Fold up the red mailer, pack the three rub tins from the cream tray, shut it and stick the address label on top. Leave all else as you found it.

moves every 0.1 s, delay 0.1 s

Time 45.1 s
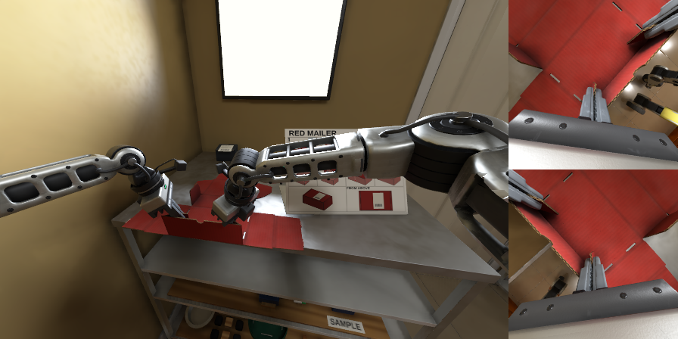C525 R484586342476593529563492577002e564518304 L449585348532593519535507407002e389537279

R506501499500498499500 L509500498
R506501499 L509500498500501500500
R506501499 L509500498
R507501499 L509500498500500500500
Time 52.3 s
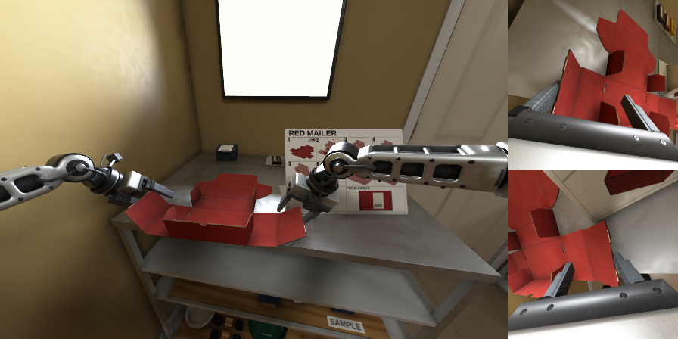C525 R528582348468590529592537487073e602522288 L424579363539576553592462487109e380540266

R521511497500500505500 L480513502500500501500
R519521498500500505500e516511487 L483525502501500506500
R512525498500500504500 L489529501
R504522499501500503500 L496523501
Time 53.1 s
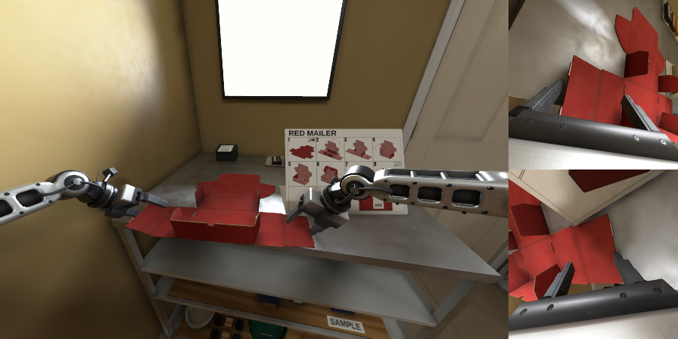C525 R534592347460586530588545488072e609529284 L418589363544574552589456488108e380544265

R485481502500500502500 L515480498500500497500
R480483502500500502500 L520483497499500497500
R475494503500500503500 L525494497
R474502504 L526501497500500498500
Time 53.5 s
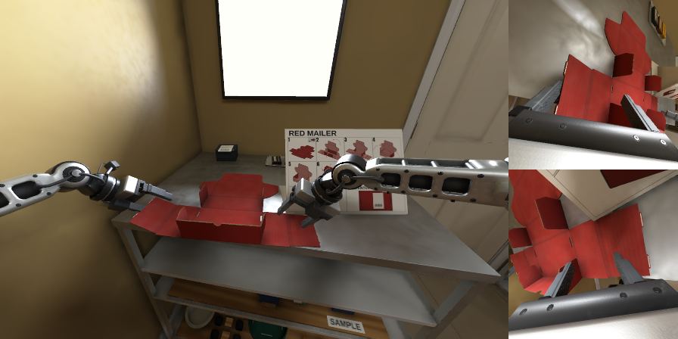C525 R526585348457585530587548488072e606526286 L425582362547572551587451489109e379541265

R479498503 L522497497
R484487502501500501500 L516487498
R486477502 L515477498
R483472503 L518472498
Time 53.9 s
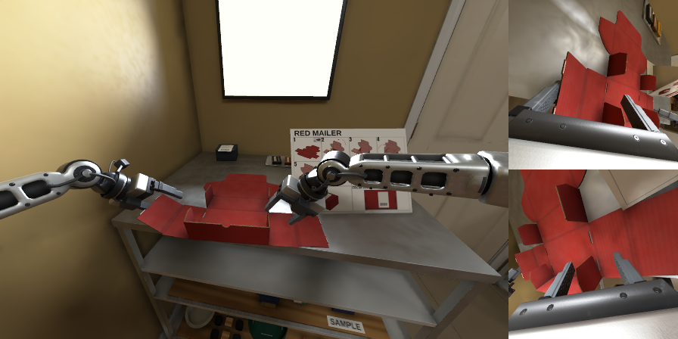C525 R517581349455584531586550488072e600524291 L434578361548571551586450488109e380540266

R477471503e482483508 L524472497
R472474504 L528474496
R469479504 L531479495
R468485504 L532485496
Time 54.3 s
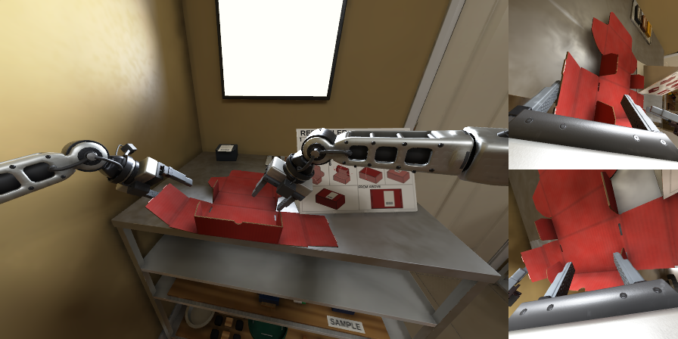C525 R508571351455584531586550488072e594519294 L444568360548571551586450488109e382537269

R472491504 L529491496
R476495504 L524496497
R483498502 L517498498
R489500501 L511499499e504495505
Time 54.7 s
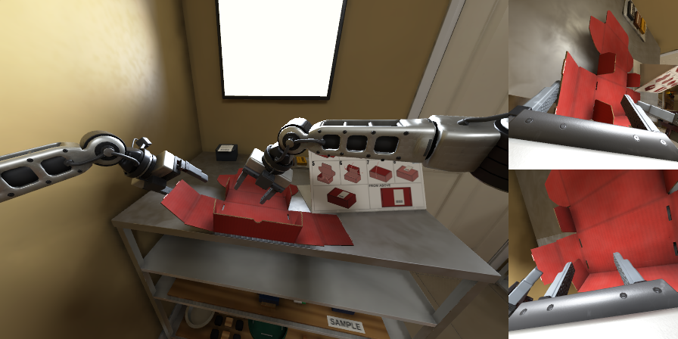C525 R496567352455584531586550488072e584517298 L455564358548571551586450488108e385535273

L506500499
hold
hold
hold
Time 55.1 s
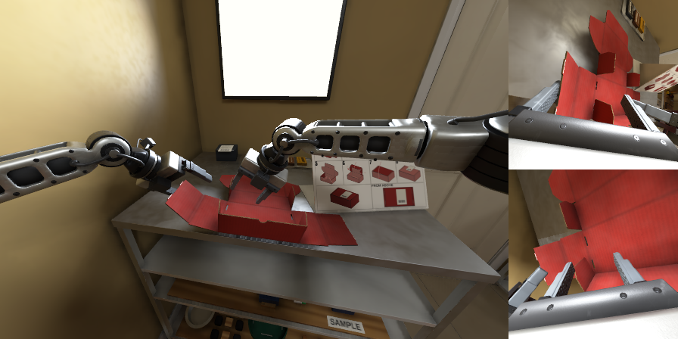C525 R494567352455584531586550488072e581517299 L457565358548571551586450488108e386534274

R497490501500500498500 L503490500500500502500
R495480501499500495500 L505480499500500504500
R501471500499500491500 L500472500501501508500
R508469498498500488500 L493472501502500512500
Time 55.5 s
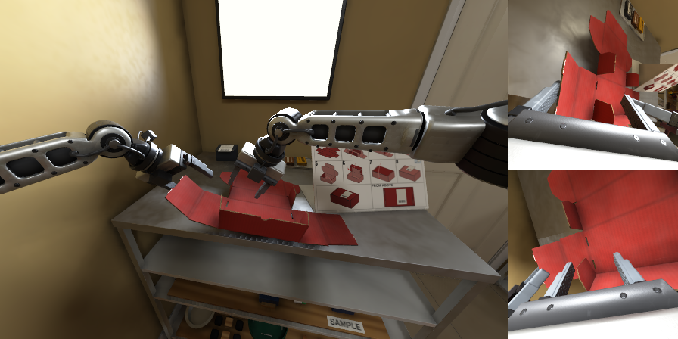C525 R493562353459586530588546488072e579514299 L459559358545573551588454488108e387532275

R509472499498500485500 L493474501503500516500
R503481501498500482500 L496482504502500518500
R489502507502501482500 L495500520500500517500
R476523512506501483500 L493516537498501515500
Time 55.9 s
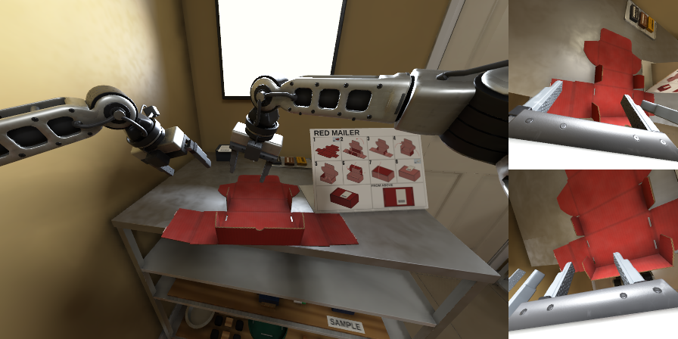C525 R495552353480594528596524487072e569506298 L456550360527580554596476487108e391524279

R472535516508502484500 L493525546497501514500
R474536515508501486500 L494527546497500514500
R481534510506501490500 L495533539498500511500
R488534507504501494500 L497541531499500507500
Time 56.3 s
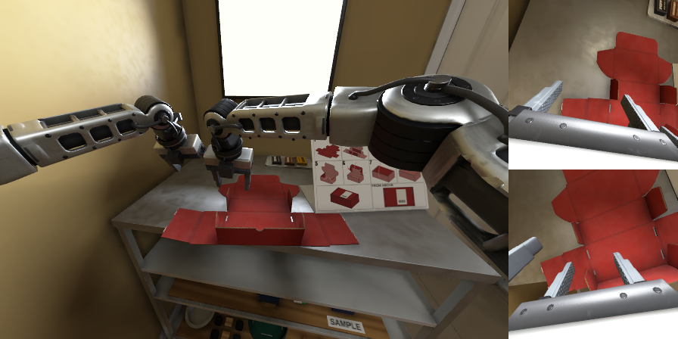C525 R485566359502593538599504487072e547509300 L453560378511586550599496487108e405523291

R494532504502500497500 L499547522500500504500e517517512
R498531501 L502549517
R500529500 L502545514
R500530500 L502540514
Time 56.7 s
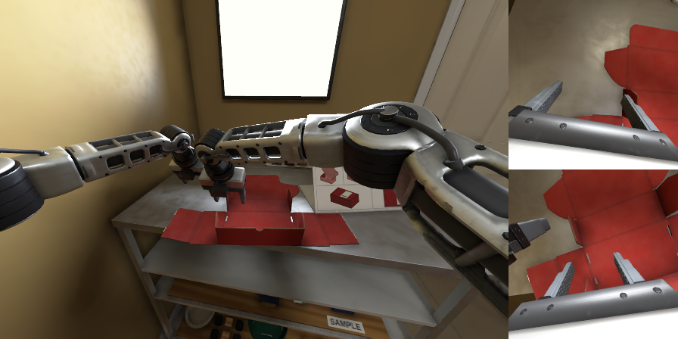C525 R482580360506592540599500486072e540516301 L453580387506587549599500486108e414530297

R500530500 L502533514
R500527500e496509501 L502527514
R500517499e497504500 L501516509
Re499501500
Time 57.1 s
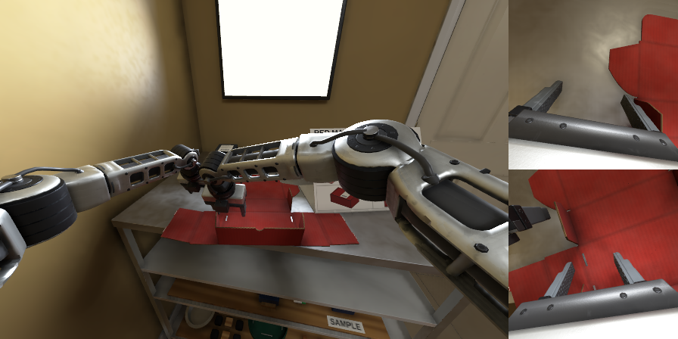C525 R482591360506592540599500486072e539521303 L454593393506587549599500486108e420538300

R500500500
hold
R500497500 L500496500
R501477499 L500478500
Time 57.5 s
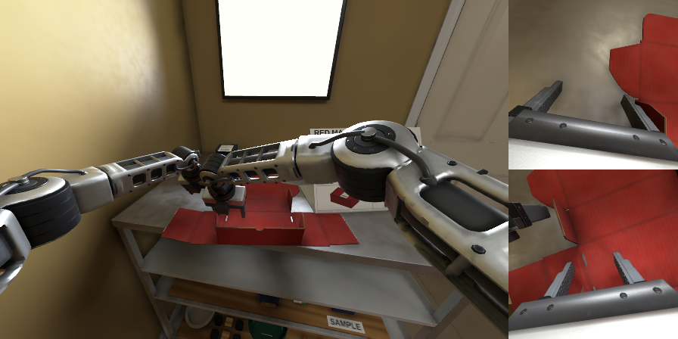C525 R482591360505592540599500486072e539521303 L454593393506587549599500486108e421539300

R504458499 L503460499
R518456499501498500500 L515457496500498500500
R534469498500496500500 L529467494500497500500
R547484498500495500500 L541482492500495500500
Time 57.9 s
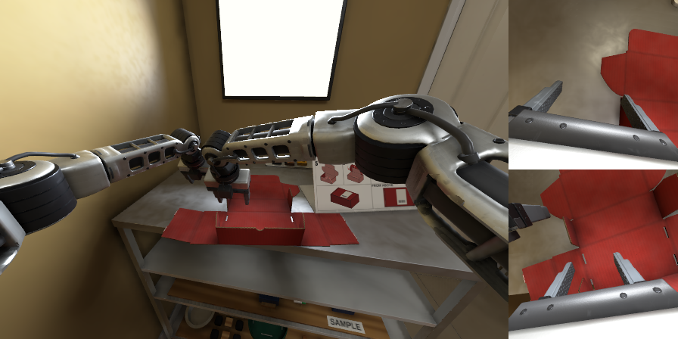C525 R490576359504591541599500489072e549511301 L460577392505587549599500489108e424531301

R551496497500495500500 L547495491500494500500
R549511497500495500500 L544512491500494500500
R542524498499495500500 L536525493501495500500
R525539498499497499500 L521540495
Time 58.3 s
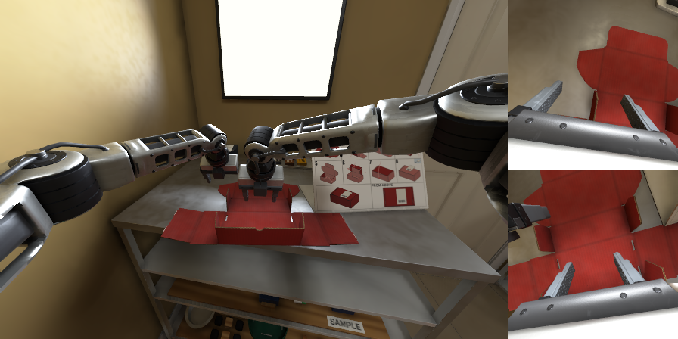C525 R508577358501591541600501496072e565509300 L476579388502587550600500496108e431530303

R509546499 L508545498
R501533499 L500531500
R500512500500500500500 L500511500
hold
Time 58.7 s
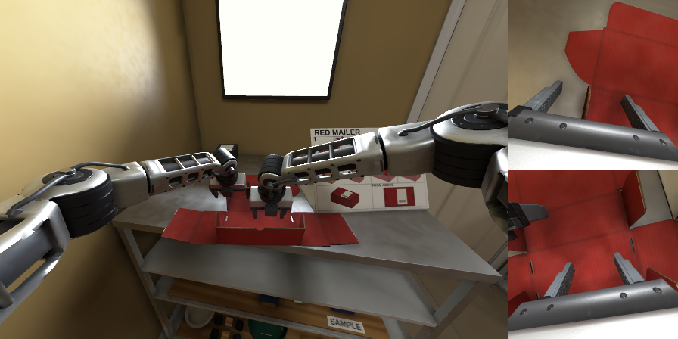C526 R512592358501591541600500498072e570515302 L480593387501586551600500498108e435537303

hold
R500483501 L494500501499500500460
R500465500 L490500501499500500460
R500456500e503478491 L492499500500500500460
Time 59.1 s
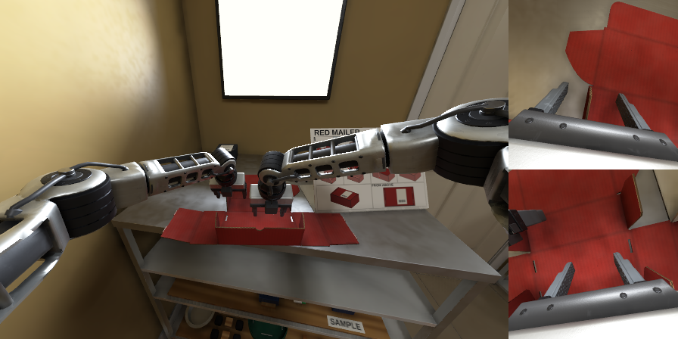C525 R512585358501591541600500498072e571512301 L478593388501587550600500498068e434537303

R503459499 L498500500500500500460
R516466497498502501500 L500500500500500500460
R530476493496503502500 L500500500500500500472
R542487491495504503500 L496500502500501500500
